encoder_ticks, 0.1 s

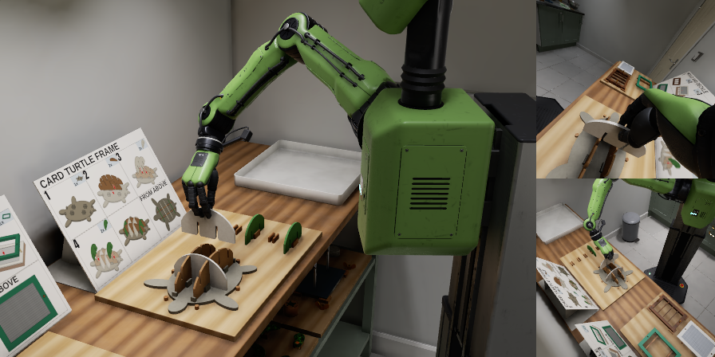R joints -50 119 86 48 71, 433 -396 195, -7 8 -99, 45 89 4, 1, tips 15 39 124, 24 54 125, 6 55 125, -10 42 56. Torso joints 777. Base. Camera 272 973 872, 1 -92 -40, -100 -1 0
1479,3400,3023,2591,2857,1,15,39,124,24,54,125,6,55,125,-10,42,56,777,0,0,2048

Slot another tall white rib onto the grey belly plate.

1481,3400,3019,2597,2859,0,16,49,121,22,49,124,5,51,123,-10,42,56,773,0,0,2048
